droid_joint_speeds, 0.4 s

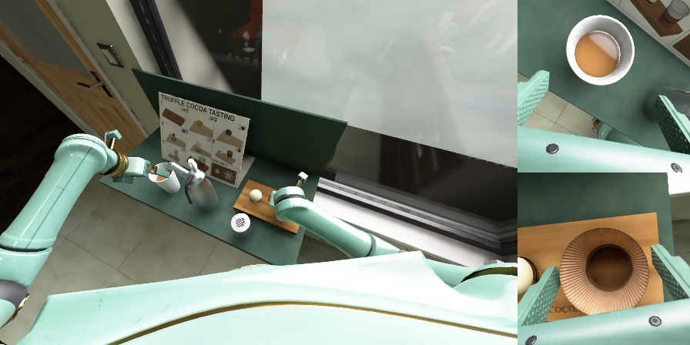R joints 11 21 -51 117 36 -122 -65, 353 -138 89, 43 -17 -89, -38 -92 -1, 96. L joints 18 43 -16 108 78 -103 -131, 463 329 177, 36 -11 -93, -15 -99 6, 110. Torso joints 495. Base. Head -6 55. Camera 97 -8 661, 57 -6 -82, -10 -99 0

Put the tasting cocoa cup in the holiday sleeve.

[0.00, 0.00, 0.00, 0.00, 0.00, 0.00, 0.00, 0.13, 0.00, -0.03, -0.01, -0.04, 0.03, -0.18, -0.10, 0.00, 0.001, 0.000, 0.000, 0.000, 0.00, 0.00]
